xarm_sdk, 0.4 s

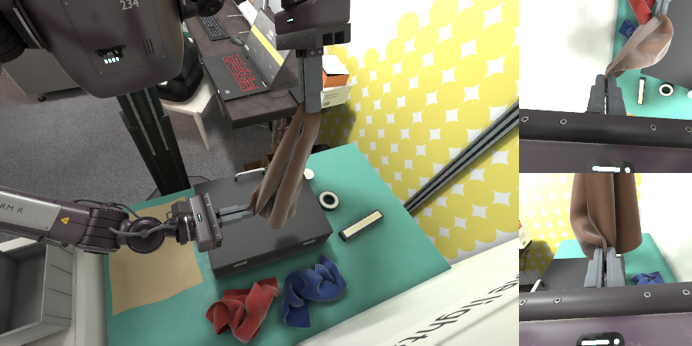R 549 68 333, 21 96 -16, 98 -21 0, 3. L 566 162 611, 48 -10 -87, -85 18 -50, 2. Base. Camera 764 -74 848, -46 35 -82, 55 83 6
right.set_servo_cartesian([549.1, 67.8, 332.8, 179.4, -80.5, 78.5])
right.set_gripper_position(26)
left.set_servo_cartesian([565.7, 162.1, 611.0, -150.3, 0.1, -102.2])
left.set_gripper_position(15)
base.move(0.0, 0.0, 0.0)

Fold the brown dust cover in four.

right.set_servo_cartesian([548.9, 67.6, 331.9, 180.1, -80.3, 77.8])
right.set_gripper_position(198)
left.set_servo_cartesian([565.1, 162.3, 612.1, -150.2, 0.0, -102.3])
left.set_gripper_position(0)
base.move(-0.1, -0.1, 0.0)
